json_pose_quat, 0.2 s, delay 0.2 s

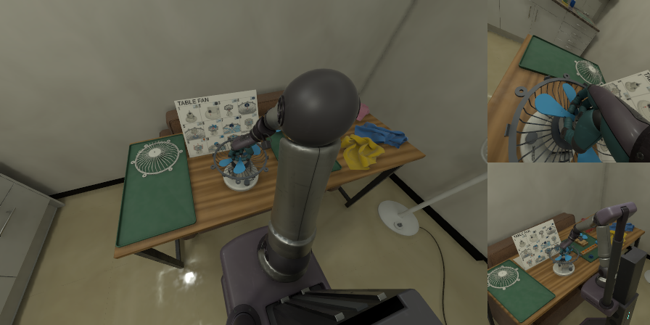R 435 16 157, -8 8 -99, 36 93 5, 1, tips 18 35 105, 18 57 107, 7 45 63, -10 42 56, -22 41 51. Base. Camera 13 131 706, 59 -18 -79, -30 -95 0
{"arm": {"position": [0.435, 0.016, 0.157], "rotation": [0.048, -0.181, -0.982, -0.034], "gripper": 0.001, "thumb": [0.018, 0.035, 0.105], "index": [0.018, 0.057, 0.107], "middle": [0.007, 0.045, 0.063], "ring": [-0.010, 0.042, 0.056], "little": [-0.022, 0.041, 0.051]}, "base": [0.000, 0.000, 0.000]}

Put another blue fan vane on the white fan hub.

{"arm": {"position": [0.435, 0.016, 0.156], "rotation": [0.050, -0.181, -0.982, -0.032], "gripper": 0.003, "thumb": [0.018, 0.032, 0.106], "index": [0.018, 0.059, 0.108], "ring": [-0.010, 0.042, 0.057], "little": [-0.021, 0.041, 0.052]}}
